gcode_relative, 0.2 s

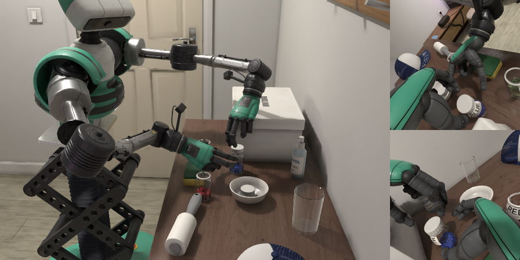R 493 -156 68, 72 51 -48, 58 -81 1, 64, tips 15 7 125, 24 86 125, 6 87 125, -10 40 66, -21 39 59. L 530 -131 120, 0 0 -100, 47 88 0, 57, tips 15 -11 125, 23 -82 126, 6 -83 125, -10 -40 66, -21 -39 60. Camera 487 -1212 639, -8 91 -41, 100 8 -1

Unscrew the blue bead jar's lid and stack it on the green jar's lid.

T1 G91 G1 X-0.2 Y0.2 Z-1.0 A0.8 B-0.1 C-0.3 S64.0
T2 G91 G1 X-0.4 Y0.1 Z-0.5
